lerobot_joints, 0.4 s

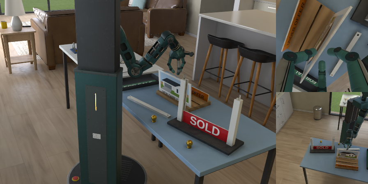R joints 72 19 125 21 -101 161, 252 -374 229, 7 -8 -99, -75 65 -10, 29, tips 0 -23 152, 20 12 153, -19 11 152. Torso joints 659. Base. Camera -1541 -537 890, 89 20 -41, 24 -97 3
{"j1.pos": 71.6, "j2.pos": 18.7, "j3.pos": 124.9, "j4.pos": 21.4, "j5.pos": -100.9, "j6.pos": 161.1, "grip.pos": 20, "thumb_x.pos": 0.0, "thumb_y.pos": -23.5, "thumb_z.pos": 152.5, "index_x.pos": 20.1, "index_y.pos": 11.6, "index_z.pos": 152.8, "middle_x.pos": -19.4, "middle_y.pos": 11.2, "middle_z.pos": 152.2, "t1.pos": 658.9, "forward.pos": 0.0, "left.pos": 0.0, "turn_left.pos": 0.0}

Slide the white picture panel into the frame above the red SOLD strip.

{"j1.pos": 68.5, "j2.pos": 15.6, "j3.pos": 128.0, "j4.pos": 19.8, "j5.pos": -99.2, "j6.pos": 164.1, "grip.pos": 20, "thumb_x.pos": 0.0, "thumb_y.pos": -23.8, "thumb_z.pos": 152.5, "index_x.pos": 20.7, "index_y.pos": 12.5, "index_z.pos": 152.1, "middle_x.pos": -19.2, "middle_y.pos": 11.5, "middle_z.pos": 152.3, "t1.pos": 658.9, "forward.pos": 0.2, "left.pos": 0.0, "turn_left.pos": 0.0}
